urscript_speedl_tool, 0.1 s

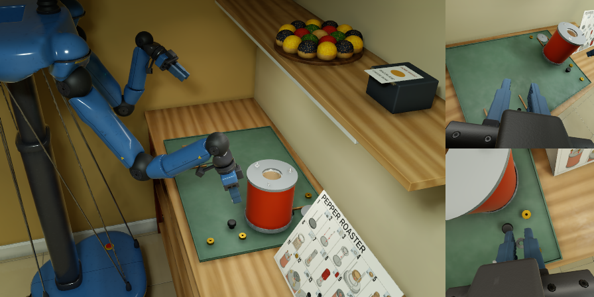R 56 973 1182, 29 96 1, 12 -3 -99, 16. L -154 781 1734, 75 54 -38, -37 -13 -92, 28. Base. Camera 1156, 1 55 84, 100 -1 0

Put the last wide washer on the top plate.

speedl(in_tool([0.181, 0.055, -0.103, 0.03, 0.03, -0.15]), a=5) # right
rq_move(229) # right
speedl(in_tool([0.000, 0.000, 0.000, 0.00, 0.00, 0.00]), a=5) # left
rq_move(179) # left
set_base([0.000, 0.000, 0.00])
